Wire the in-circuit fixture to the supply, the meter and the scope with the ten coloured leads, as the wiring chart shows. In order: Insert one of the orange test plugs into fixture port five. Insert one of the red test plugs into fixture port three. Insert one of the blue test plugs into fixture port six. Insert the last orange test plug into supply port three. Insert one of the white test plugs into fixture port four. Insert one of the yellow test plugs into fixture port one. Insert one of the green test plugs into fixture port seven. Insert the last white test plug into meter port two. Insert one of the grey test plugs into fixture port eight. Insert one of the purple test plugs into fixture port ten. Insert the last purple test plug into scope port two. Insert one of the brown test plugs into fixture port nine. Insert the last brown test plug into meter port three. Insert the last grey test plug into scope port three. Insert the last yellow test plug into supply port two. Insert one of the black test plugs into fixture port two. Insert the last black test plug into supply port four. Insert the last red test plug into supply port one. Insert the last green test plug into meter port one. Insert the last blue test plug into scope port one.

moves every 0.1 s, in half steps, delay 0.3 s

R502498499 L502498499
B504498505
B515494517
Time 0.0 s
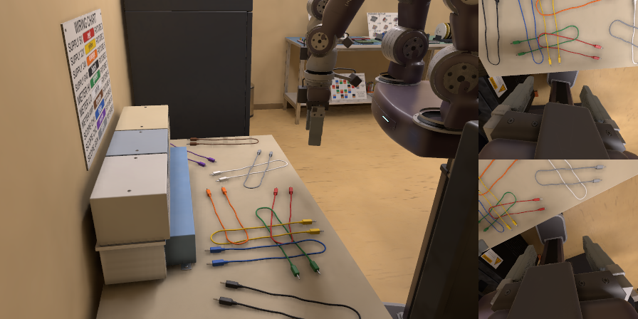C525 R550572535500600500509500600094e597463539 L541585472500600500509500600094e578470458

B530488533
B542484546
B550481554
B552481556
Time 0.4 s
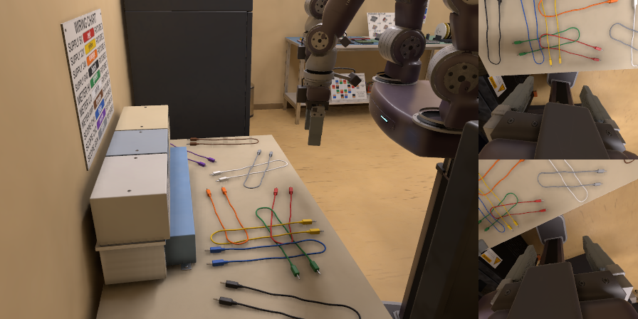C525 R544571534500600501504499600094e588463541 L538584470499600500504500600094e573470459

B548482552
B540485545
B527490531
B513495514
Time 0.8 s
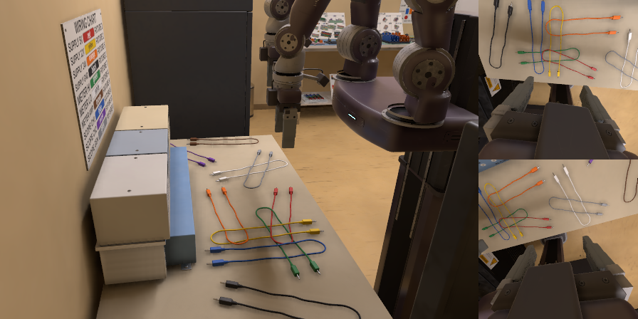C525 R514572530501600500487500599094e560463543 L519585466500600500487500599094e558470460

hold
hold
hold
hold
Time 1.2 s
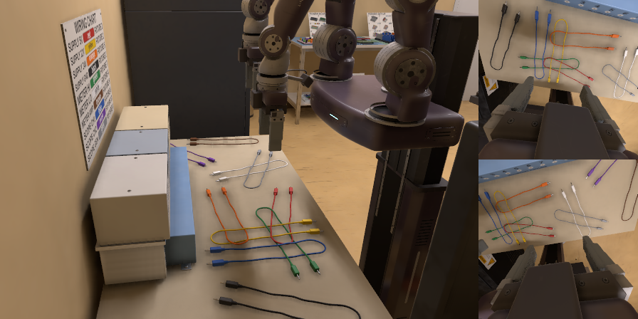C525 R506572527501600500482500598094e551463543 L514585463500600500482500598094e554470460

L494502500
hold
hold
hold
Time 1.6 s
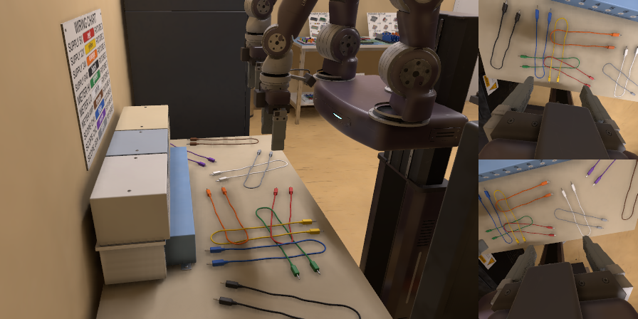C525 R507572527500600500482500598094e550463543 L514585463500600500482500598094e553470460

hold
hold
R500508500e500510500 L500508500e500510500
R500524500e500526500 L500524500e500526500
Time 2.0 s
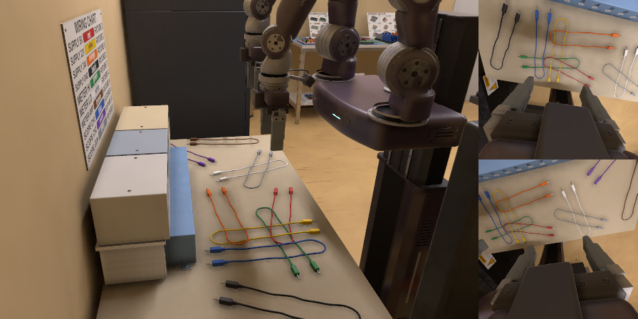C525 R507572527500600500482500598094e550463543 L515585463500600500482500598094e553470460

R502538499e500540500 L502538499e500540500
R502546499e498544499 L502546499e498544501
R502546501e498544499 L502546499e496544501
R502538501e502540501 L502538501e502540499
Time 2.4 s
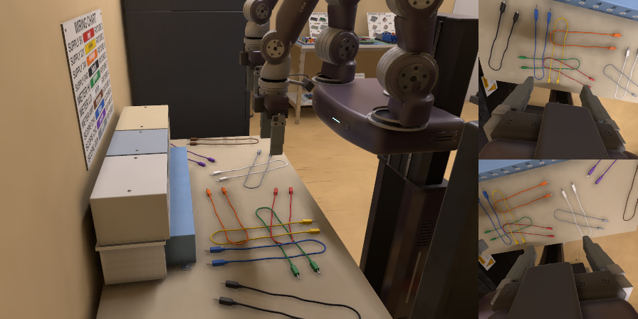C525 R507577527500600500482500598094e550468543 L514590463500600500482500598094e553475460

R502522499e507530502 L502522501e506528500
hold
hold
hold
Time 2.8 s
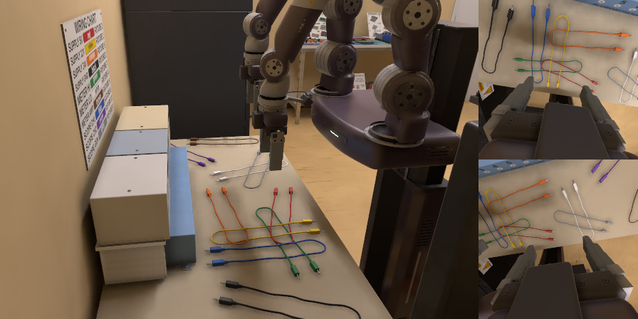C525 R507585527500600500482500598094e550477543 L514598463500600500482500598094e553483460

hold
hold
R496508499502506501497 L507502490500498500500
R488518495502514501490 L517504479502496499492
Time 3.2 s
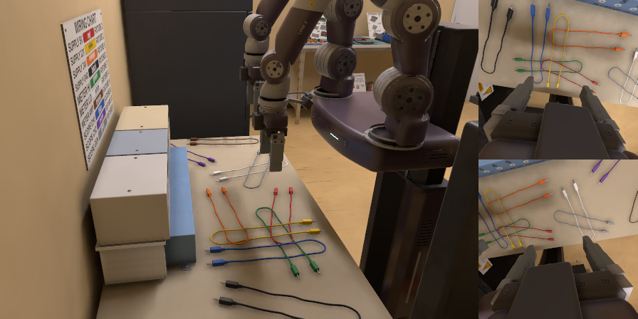C525 R507585527500600500482500598094e551477543 L515598463500600500482500598094e553484460

R478532488505526503500 L526508461504494499500
R468546484508538506488 L536512442504492499485
R457562479508550508500 L548514426503488497500
R449572475510558512489 L555516416505486496492
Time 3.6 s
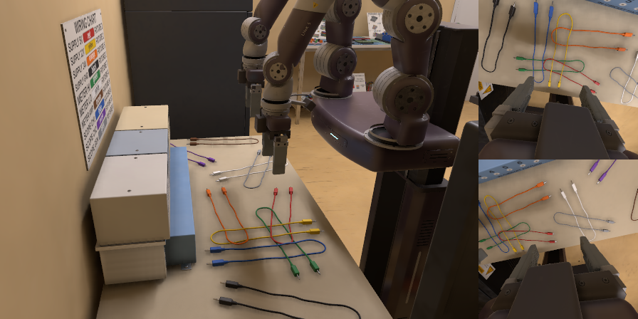C525 R504589525500600503493497600084e545479540 L518600459500600502479498598086e554483457

R445576476510562514500 L557518413505486496500
R445578474511564516488 L560520410503486497492
R445578474509564518500 L560520410503486497500
R445576474507562519489 L560518412503486495492
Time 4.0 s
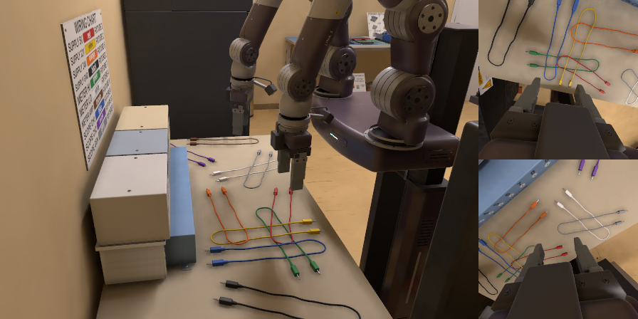C525 R493604521496599512534490594061e529489531 L528603441501600507470494595070e557484447

R445576476506560521500 L560518412503486495500
R448576477506558521494 L560520412502486493492
R457572481505548519500 L558518411502486493500
R465568485503538518500 L558518411502486493492
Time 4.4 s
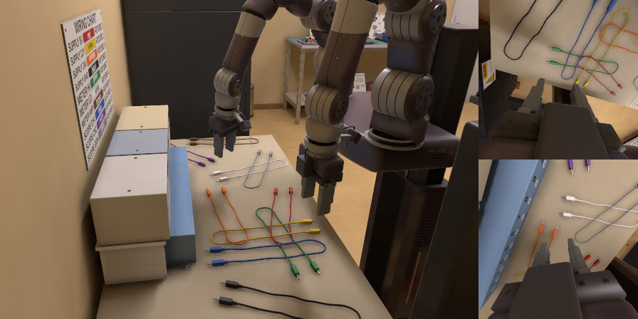C525 R481621515492597522574491567038e516506520 L540608422502599512460490591054e560487434

R476558490502524514500 L559518413503488495500
R489544497500512508500 L557518415503488495494
R496530499499506504500 L552516425502488493500
R498518501499502502497 L543512438502490493500
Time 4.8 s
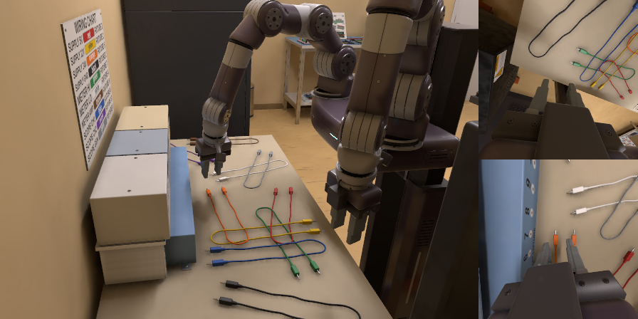C525 R473636511489595528590498543032e510522514 L552612402504599516451488586038e564492419

L528508461501494496500
R501502504 L516504477
L509500489497498497500
hold
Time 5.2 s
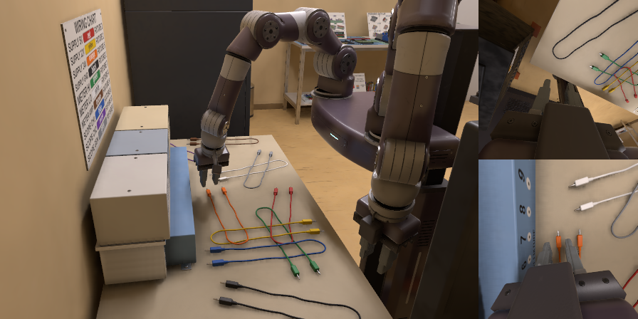C525 R472641511488595529592500540029e509526513 L561615389506598520444487582032e568497410

hold
hold
hold
hold
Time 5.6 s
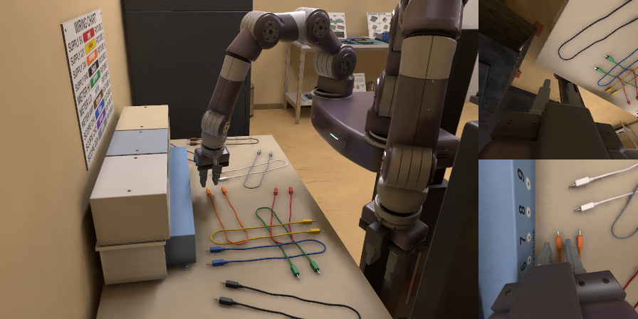C525 R472641511488595528592500540029e509526513 L562615387507598519443488582032e569498408

hold
R503496503 L501496504
hold
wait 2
R501514502
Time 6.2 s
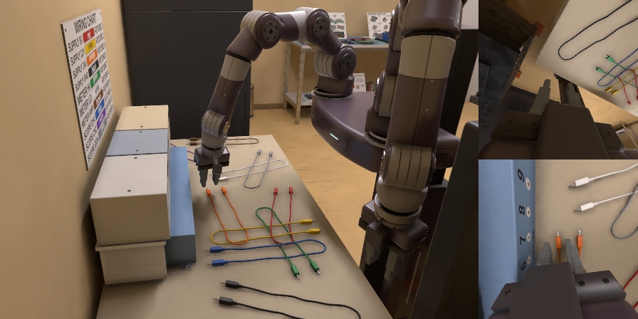C525 R472641511488595528592500540029e509526513 L562615387507598519443489582032e569498408

R500528500
R501530502
R501522502
R502518501
R502512501
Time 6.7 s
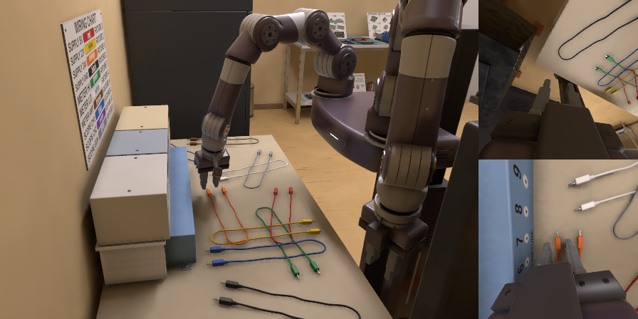C525 R472645511488595528592500540029e508530512 L562615387507598519443489582032e569498408

R501510502
R501506502
R501504502
hold
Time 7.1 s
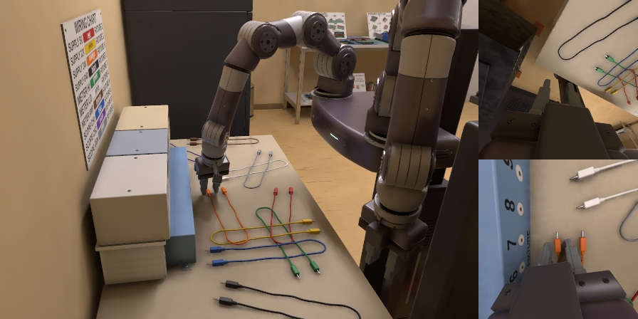C525 R472649511488595528592500540029e507533512 L562615387507598519443489582032e569498408

hold
R502498501500500500471
hold
hold
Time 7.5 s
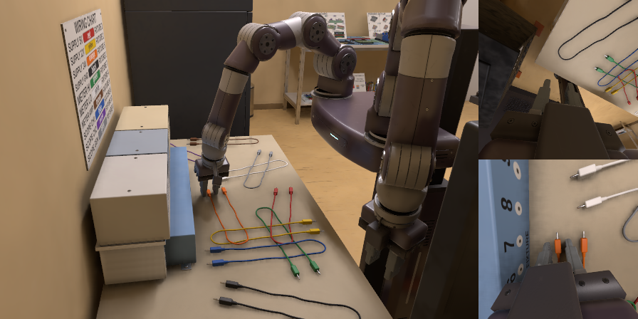C525 R472650511488595528592500540029e507534512 L562615387507598519443489582032e569498408

R501498502
hold
hold
hold
R501490502
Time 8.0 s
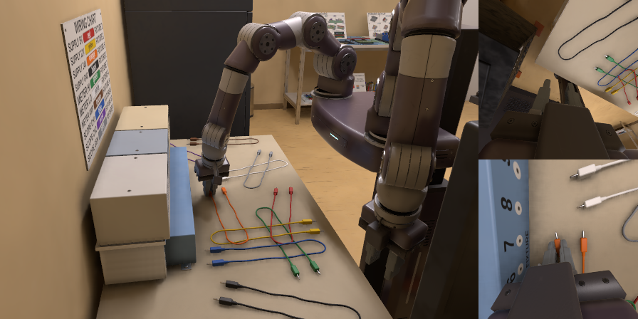C525 R472650511488595528592500540011e507534512 L562615387507598519443489582032e569498408

R502480501
R504464501500496500500
R506452500500492500500
R511448495498482499500
R520452490496468495500
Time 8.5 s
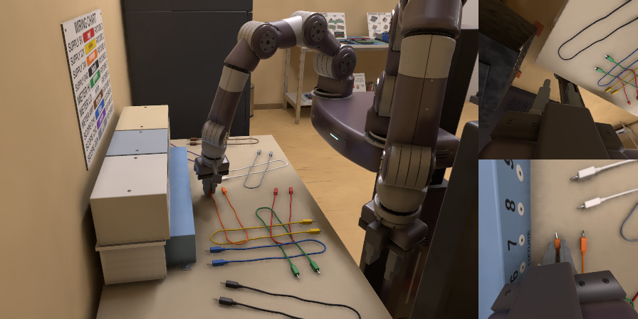C525 R472647511488595528591500541011e508530512 L562615387507598519443489582032e569498408

R531462485496450495500
R536472481495436495500
R539480476495430497500
R536484471498428499500
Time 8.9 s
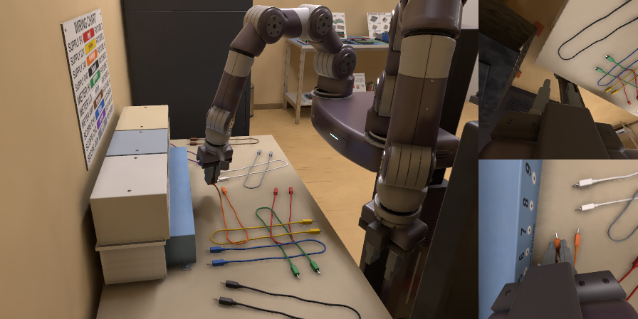C525 R475636509484596523582500558011e513519513 L562615387507598519443489582032e569498408

R526494468499426502500
R512504463499426504500
R499514461500432506500
R487522460500440508500
